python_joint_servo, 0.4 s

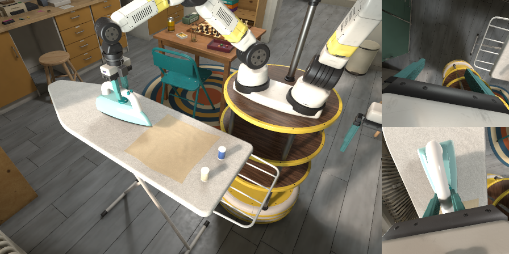R joints 40 35 17 72 -18 71 -111, 600 -490 1028, 0 0 -100, -100 0 0, 29. L joints 8 11 -14 97 -6 69 -21, 506 362 1113, 0 0 -100, 0 -100 0, 110. Camera 1131 216 1609, -61 -42 -67, -57 82 0
right.servo_j([0.700, 0.608, 0.294, 1.249, -0.322, 1.246, -1.935])
right.gripper.move(0.029)
left.servo_j([0.148, 0.185, -0.252, 1.699, -0.109, 1.201, -0.359])
left.gripper.move(0.110)

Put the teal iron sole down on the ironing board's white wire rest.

right.servo_j([0.695, 0.593, 0.296, 1.227, -0.318, 1.277, -1.938])
right.gripper.move(0.000)
left.servo_j([0.149, 0.184, -0.252, 1.701, -0.109, 1.200, -0.359])
